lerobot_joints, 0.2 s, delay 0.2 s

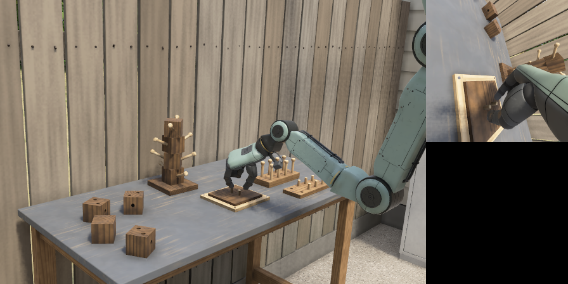R joints -10 10 105 10 -70 -48, 650 125 58, 35 -24 -91, 64 77 5, 16, tips 19 32 149, 20 81 150, 8 54 88, -14 48 79. Torso joints 691. Camera -493 1048 569, 79 -56 -24, -57 -82 4
{"j1.pos": -9.7, "j2.pos": 9.6, "j3.pos": 105.1, "j4.pos": 9.7, "j5.pos": -69.9, "j6.pos": -48.0, "grip.pos": 14, "thumb_x.pos": 19.4, "thumb_y.pos": 31.7, "thumb_z.pos": 148.9, "index_x.pos": 20.2, "index_y.pos": 80.5, "index_z.pos": 149.9, "middle_x.pos": 8.0, "middle_y.pos": 53.8, "middle_z.pos": 87.8, "ring_x.pos": -13.8, "ring_y.pos": 48.5, "ring_z.pos": 79.5, "t1.pos": 691.3}

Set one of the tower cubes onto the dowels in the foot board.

{"j1.pos": -17.6, "j2.pos": 16.4, "j3.pos": 101.5, "j4.pos": 5.6, "j5.pos": -73.5, "j6.pos": -41.9, "grip.pos": 35, "thumb_x.pos": 19.4, "thumb_y.pos": 14.0, "thumb_z.pos": 148.9, "index_x.pos": 19.8, "index_y.pos": 98.6, "index_z.pos": 150.0, "middle_x.pos": 8.1, "middle_y.pos": 52.7, "middle_z.pos": 88.3, "ring_x.pos": -13.9, "ring_y.pos": 48.5, "ring_z.pos": 79.6, "t1.pos": 691.3}
